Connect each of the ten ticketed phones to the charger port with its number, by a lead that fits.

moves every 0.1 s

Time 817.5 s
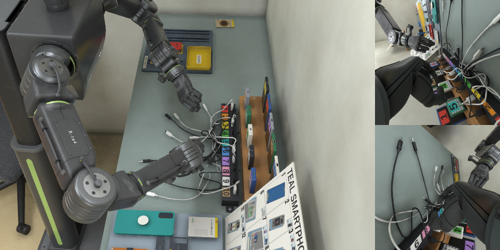C544 R511754471546587518460502592011t514523591i515556591m505537563r492534556l482533551e453690394 L513742522580559490512500599011t514477590i514444591m505464562r492466556l482467550e459709620

R501519534494482512500 L483514562502505518500
R504521534494482511500 L486512554502504516500
R504520531495484510500e539512538 L491508537501502511500
R504517525495487508500 L496504520
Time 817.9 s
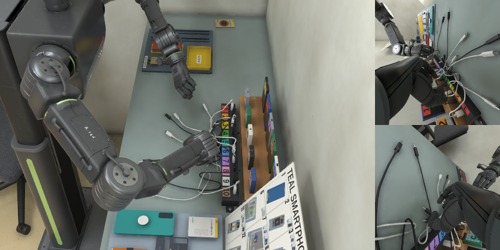C544 R511760481531593520444501583011t514523591i515556591m505537563r492534556l482533551e466695406 L508746539569572487518500598011t514477590i514444591m505464562r492466556l482467550e454691632

R502510516497492505500
hold
R499501502
hold
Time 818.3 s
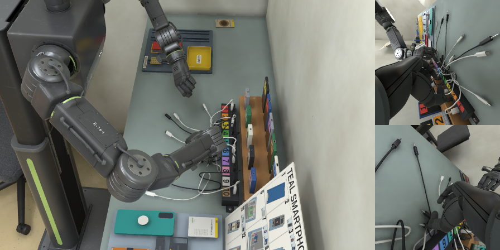C544 R512763487524595519437500577011t514523591i515556591m505537563r492534556l482533551e471696411 L508746542566574487518501598011t514477590i514444591m505464562r492466556l482467550e453689633

hold
hold
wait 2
R499500498 L499500498
hold
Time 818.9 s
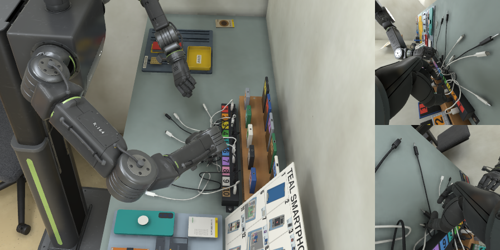C544 R512763486524595519437500577011t514523591i515556591m505537563r492534556l482533551e471696411 L508747542566574487518501598011t514477590i514444591m505464562r492466556l482467550e453689633

hold
hold
R499500499
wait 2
R501502501498501498500t500502500i500499500l500500499
R503505503497502497500t500504499i500496499m500500498r500500498l500500498
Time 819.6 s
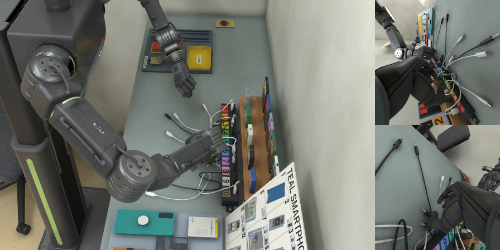C544 R512764486524595519437500578011t514523591i515556591m505537563r492534556l482533551e471696411 L508747542566574487518501598011t514477590i514444591m505464562r492466556l482467550e454689633

R506509505495504496500t500502500i500498500m500500499r500500499l500500499
R507512506494505495500t500502499i500498499
R507515506493506495500t500499500i500499500m500500501r500500501
R506517505494505496500
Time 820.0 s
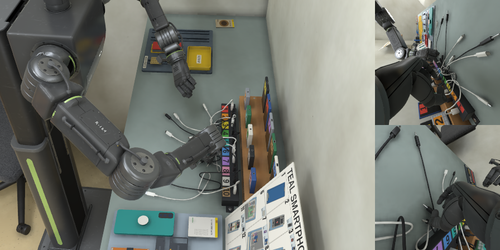C544 R514767487529595513440507580007t514526590i515554591m505537562r492534555l482533549e472696414 L508747542566574487518501598011t514477590i514444591m505464562r492466556l482467550e454689633

R504516503496503497500t501502499i501496499m500500499r500500499
R502514502t500501500i500500501m500500501r500501500
R500511501t500503499i500498499m500500499
R500508500t500500501i500500501m500500501r500500501
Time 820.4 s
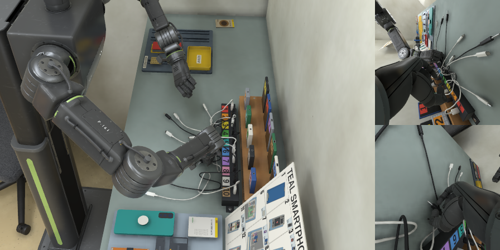C544 R516772488532594508443513582005t515527590i515552591m505536562r492534555l482533549e473698416 L508747542566574487518501598011t514477590i514444591m505464562r492466556l482467550e454689633

R500505500t500501500i500498500
Rt501504499i501495499m500500498r500500498l501500499
Rt501508496i501492496l501500498
Rt500501501i500498501m500500501r500500501l500500501
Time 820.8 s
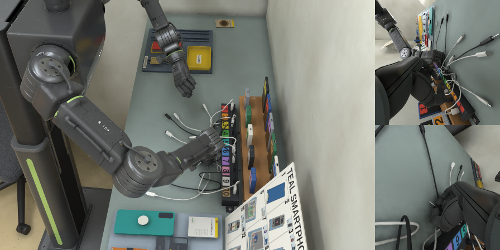C544 R516774489532594508443513581000t515530589i516548590m505536560r492534554l482533549e473699417 L508747542566574487518501598011t514477590i514444591m505464562r492466556l482467550e454689633

Rt500499501i500500501m500500502r500500501
Rt500502499i500497499m500500501r499500500l500500501
Rt500507497i501493497m500500497r500500497l501500498
Rt501508496i502492496
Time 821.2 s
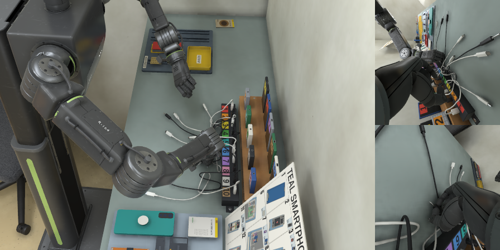C544 R516774489532594508443513581000t515530589i515548591m506536562r491534555l482533550e473699417 L508747542566574487518501598011t514477590i514444591m505464562r492466556l482467550e454689633

hold
Rt501508497m500500497r500500498l501500498
Rr500500498
Ri500493496m500500497r500500498l500500498
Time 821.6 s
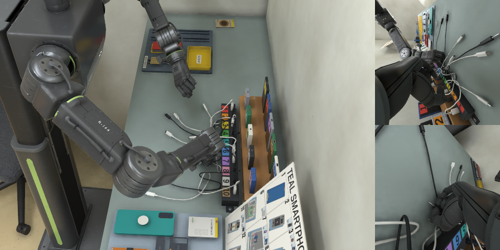C544 R516774489532594508443513582000t515530590i517547591m506536558r492534552l483533547e473699417 L508747542566574487518501598011t514477590i514444591m505464562r492466556l482467550e454689633

Rm500500497r500500498l500500498
hold
Rm500500498r500500498l500501498
hold
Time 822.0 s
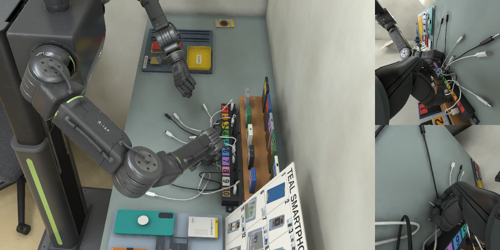C544 R516774489532594508443513581000t515530590i516547591m506536554r492534550l482533545e473699417 L508747542566574487518501598011t514477590i514444591m505464562r492466556l482467550e454689633

R497499500500501500500t501509496i502491496m500501499r500501498
R494497499501503501500t501510495i502491495m500501499l500501499
R490496498501505502500
R485495498501507502500i500491495m500501499r499501499
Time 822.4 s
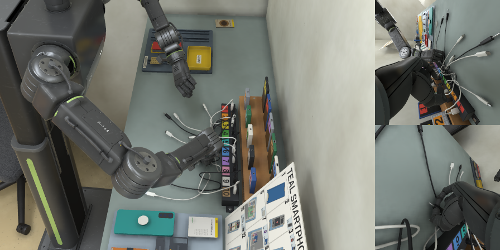C544 R515773488531595507445512583000t514531590i518547591m506537553r492535548l482534543e473699416 L508747542566574487518501598011t514477590i514444591m505464562r492466556l482467550e454689633

R482495499501509503500
R480494500501510503500e494494489
R478495503501512504500
R475496506502514505500
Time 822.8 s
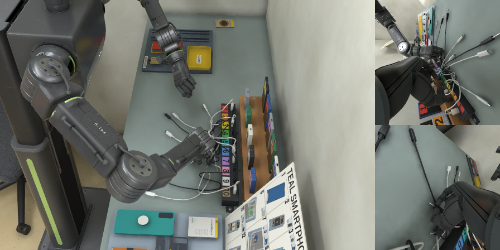C544 R509772488529596505454509589000t514531590i516547592m506538552r491535547l482534543e470697412 L508747542566574487518501598011t514477590i514444591m505464562r492466556l482467550e454689633

R471497511502516506500
R468499515503518507500
R466499519503520508500
R465500520503521508500
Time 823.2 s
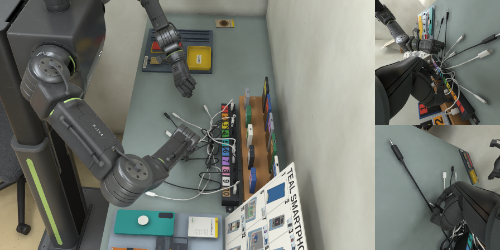C544 R500771493522597502472505596000t514531590i516547592m506538552r491535547l482534543e468698410 L508747542566574487518501598011t514477590i514444591m505464562r492466556l482467550e454689633

R466500519502520508500
R470500516502518506500
R478500512502514505500
hold
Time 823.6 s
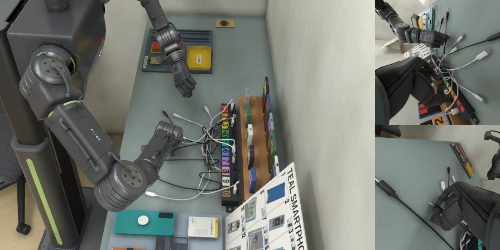C544 R490772498515599500492501600000t514531590i516547592m506538552r491535547l482534543e464703409 L508747542566574487518501598011t514477590i514444591m505464562r492466556l482467550e454689633

hold
hold
hold
hold
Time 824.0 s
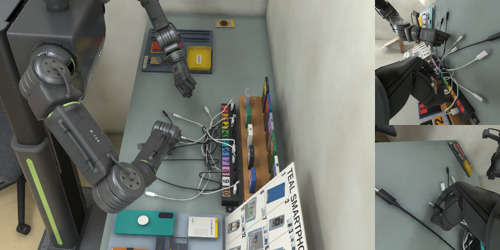C544 R488772499514599500495500600000t514531590i516547591m506538552r491535547l482534543e463704409 L508747542566574487518501598011t514477590i514444591m505464562r492466556l482467550e454689633

hold
hold
hold
hold
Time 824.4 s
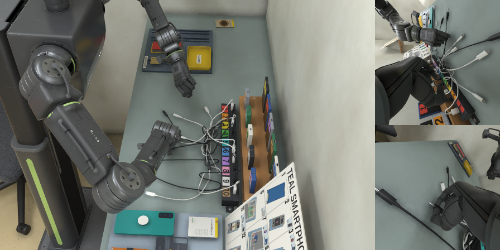C544 R488772499514599500495500600000t514531590i516547591m506538552r491535547l482534543e463704409 L508747542566574487518501598011t514477590i514444591m505464562r492466556l482467550e454689633

hold
hold
hold
hold
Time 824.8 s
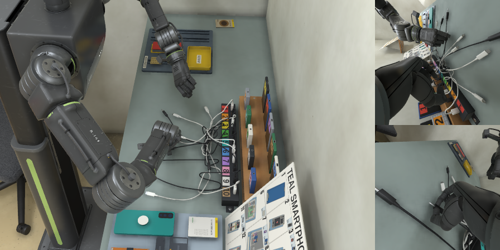C544 R488772499514599500495500600000t514531590i516547591m506538552r491535547l482534543e463704409 L508747542566574487518501598011t514477590i514444591m505464562r492466556l482467550e454689633

hold
hold
hold
hold
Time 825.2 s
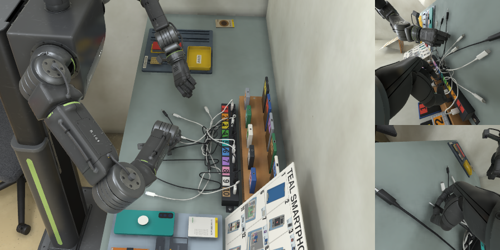C544 R488772499514599500495500600000t514531590i516547591m506538552r491535547l482534543e463704409 L508747542566574487518501598011t514477590i514444591m505464562r492466556l482467550e454689633

R493500502500501500500
R486500505500503501500
R477500508500505502500
R470499511500507503500
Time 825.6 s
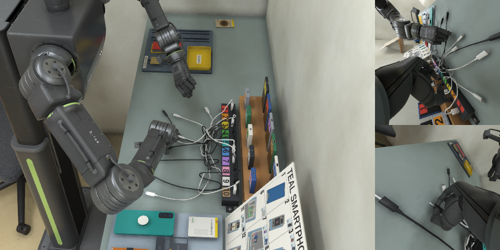C544 R486772500513599500497500600000t514531590i516547591m506538552r491535547l482534543e462706409 L508747542566574487518501598011t514477590i514444591m505464562r492466556l482467550e454689633

R461500514500509504500
R455499517501511505500
R456499516501511505500
R463499514501510504500
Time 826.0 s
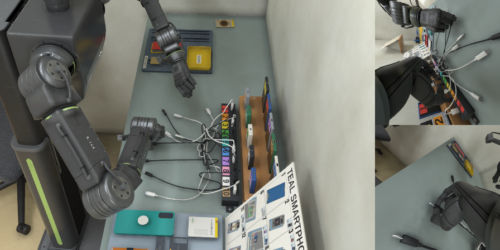C544 R472772505507600499509500600000t514531590i516547591m506538552r491535547l482534543e455713410 L508747542566574487518501598011t514477590i514444591m505464562r492466556l482467550e454689633

R475499509
hold
hold
hold
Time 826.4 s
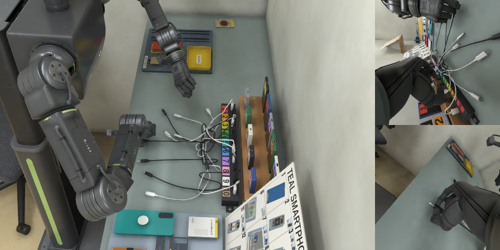C544 R466772507505600499514500599000t514531590i516547591m506538552r491535547l482534543e452717412 L508747542566574487518501598011t514477590i514444591m505464562r492466556l482467550e454689633

hold
hold
hold
hold
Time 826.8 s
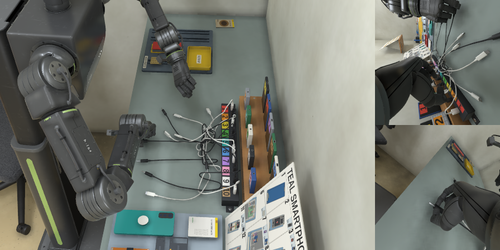C544 R466772507505600499514500599000t514531590i516547591m506538552r491535547l482534543e452717412 L508747542566574487518501598011t514477590i514444591m505464562r492466556l482467550e454689633

hold
hold
hold
R494502501
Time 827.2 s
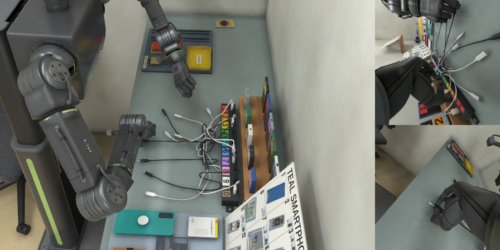C544 R466772507505600499514500599000t514531590i516547591m506538552r491535547l482534543e452717412 L508747542566574487518501598011t514477590i514444591m505464562r492466556l482467550e454689633

R489503502
R486505502
R486505502
R490506501
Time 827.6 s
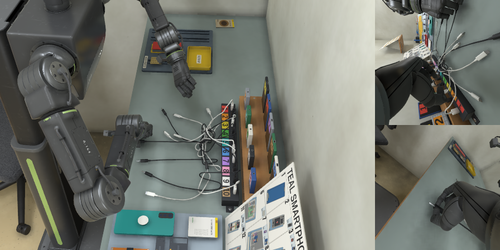C544 R463773508505600499514500599000t514531590i516547591m506538552r491535547l482534543e450719412 L508747542566574487518501598011t514477590i514444591m505464562r492466556l482467550e454689633

R494506501t501507497i501493496r500501500
R497505500t500503499i500497499
Rt500499500i500501500r500499500
Rt500498500r500499500
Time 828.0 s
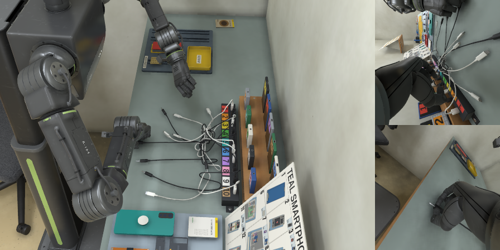C544 R462775508505600499514500599000t513530590i516547592m506538552r491536547l482534543e449719412 L508747542566574487518501598011t514477590i514444591m505464562r492466556l482467550e454689633

Rt501498500i500502500
Rt501498500i500503500
Rt501497500i500505500
Rt500497500i500506501
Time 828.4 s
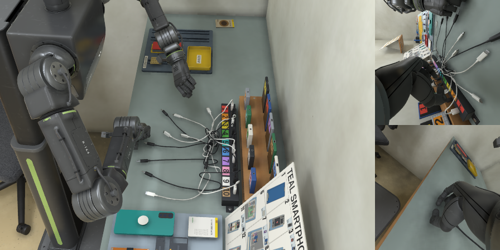C544 R461775508505600499514500599003t514528590i516549591m506538552r491535547l482534543e449719412 L508747542566574487518501598011t514477590i514444591m505464562r492466556l482467550e454689633

Rt500498500
Ri499504501
R499499500i499504501m500499502r500500501l500500501
R500492499499499499500t500499500i498504501m500499506r500499503l500499503
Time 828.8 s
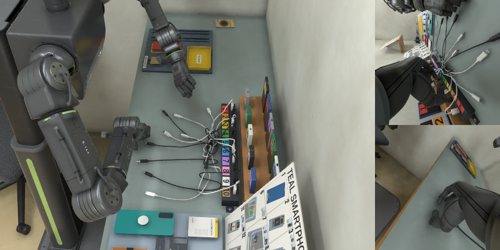C544 R461775508505600499514500599008t514526590i516554591m506538553r491535548l482534543e449719412 L508747542566574487518501598011t514477590i514444591m505464562r492466556l482467550e454689633

R502484497499498498500i498504501m500498506
R507476490499496496500i499501500m500499506r500499506l501499505e509484489
R513472481500495493500i500499500m500500505e508475480
R522476467500494491500i500498500
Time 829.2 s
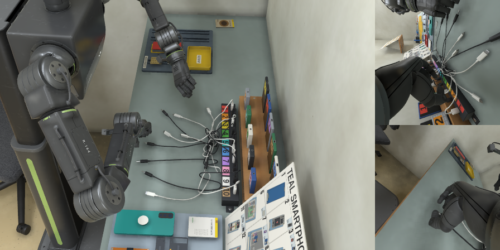C544 R463769506509600499511500599009t514525590i514557592m506536560r492533553l482533548e451716410 L508747542566574487518501598011t514477590i514444591m505464562r492466556l482467550e454689633

R529481456500493490500
R534486448500492489500r500500501l500500501
R536488445500492489500
R538489444500492488500
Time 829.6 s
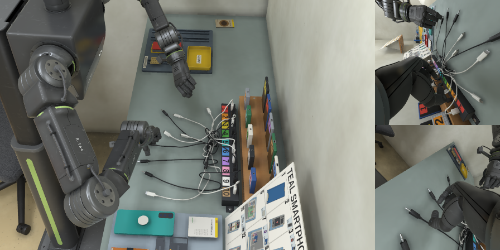C544 R473764493519598500503500600009t514525590i514555592m506537562r492533555l482533549e449701398 L508747542566574487518501598011t514477590i514444591m505464562r492466556l482467550e454689633

R538490444500492488500
R538490445500492488500
R538489445500492488500
R536489447500493489500
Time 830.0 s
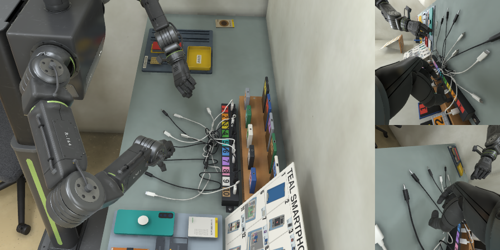C544 R487760473533594503493499600009t514525590i514555592m506537562r492533555l482533550e444687390 L508747542566574487518501598011t514477590i514444591m505464562r492466556l482467550e454689633

R533490452500494490500
R523493467500495493500
R512496482
R504498494500499498500
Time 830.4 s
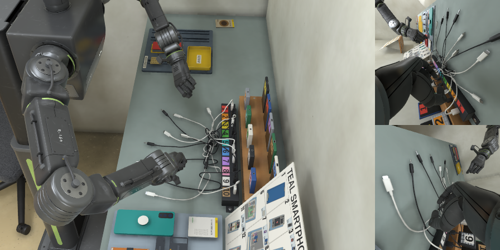C544 R497757460541591506487500599009t514525590i514555592m506537562r492533555l482533550e440681387 L508747542566574487518501598011t514477590i514444591m505464562r492466556l482467550e454689633

hold
hold
hold
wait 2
R498500501
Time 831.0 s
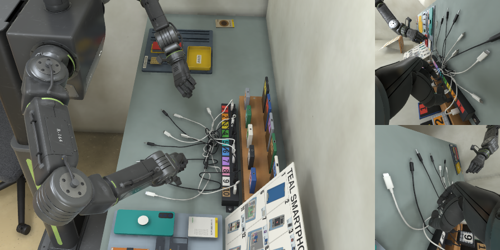C544 R497757460542591505487500599009t514525590i514555592m506537562r492533555l482533550e440681387 L508747542566574487518501598011t514477590i514444591m505464562r492466556l482467550e454689633

hold
hold
hold
R500493500499501497500 L499499494499497502500
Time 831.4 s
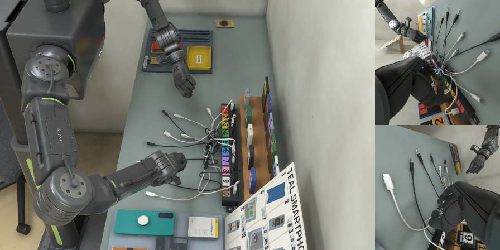C544 R497757460542591505487500599009t514525590i514555592m506537562r492533555l482533550e440681387 L508747542566574487518501598011t514477590i514444591m505464562r492466556l482467550e454689633

R502487499499502494500 L499499487497492504500t500497499i500503499m500500499r500500499l500500499
R504479498499503490500 L498499478495487507500t500499500i500501500m499500500r501500500l500501500
R505475498500504488500 L498500472494484509500t500498499i500502499m500500499r500500499
R505472497499504486500 L499499469493481510500t500500501i500500501m500500501r500500501e511537477
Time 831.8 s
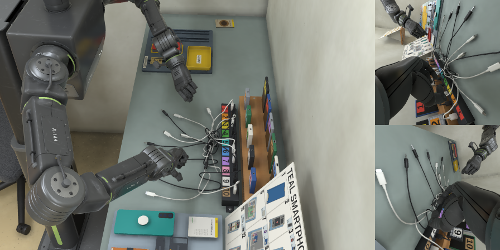C544 R499751459552586503491502600009t514525590i514555592m506537562r492533555l482533550e437679386 L507747535561579492504507600008t514476590i515445591m505464562r492466555l482468550e455696630

R506470497499505484500 L499499468493480511500t500501500e511539473
R508470497499505483500 L499499468492480511500t500499500i500502500m500499500r499500500l500499499
R509470497499505483500 L499499468492480511500t500501500i500501500r500500499l500499500
R510472496500505484500 L500499468492480510500t500500501r500500499
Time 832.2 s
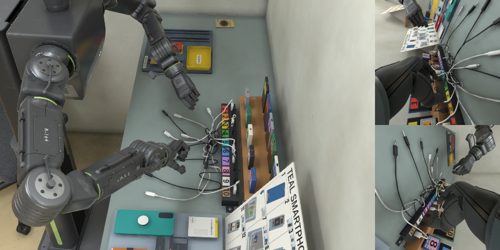C544 R502741458566575499497504600009t514525590i514555592m506537562r492533555l482533550e431677384 L507747524552586498480514597009t514476590i515446592m505463562r491466555l482467550e458709620

R510473496500505484500 L500499468493480510500r501500500
R511474495499505483500 L500500469493480510500m500500501r500500501
R512476495499505483500 L501501469493480511500
R514477495499505483500 L501501470493480511500
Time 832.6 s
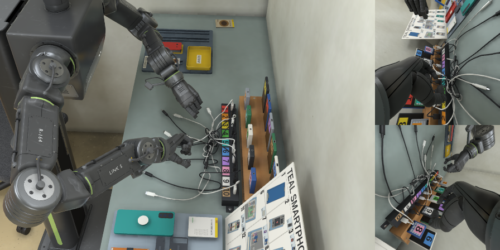C544 R506732456579562494503505600009t514525590i514555592m506537562r492533555l482533550e427677383 L508747514541591502457518588009t514476591i515446592m505463562r492466556l482467550e460722607

R515479495499505483500 L503501472493480511500t500499500
R516481495499505483500 L503502473492480511500
R517483494499505483500 L504503474492480510500
R520486494499505483500 L505504475492480510500
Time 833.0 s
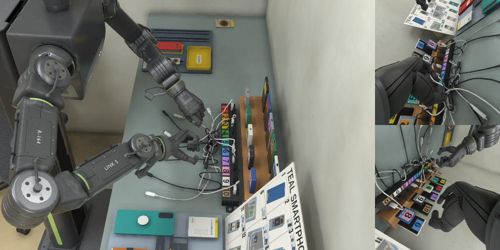C544 R512726454588546489510504599009t514525590i514555592m506537562r492533555l482533550e425678383 L509749505529596501436518574008t514475591i515446592m505463563r492466556l482467550e460730593

R522489493499505483500 L506504476493480510500
R524493492499505483500 L507505477493480511500
R525497491499505484500 L508505478493481511500e500510463
R525501491499505486500e508520506 L507506482493483509500e505504471
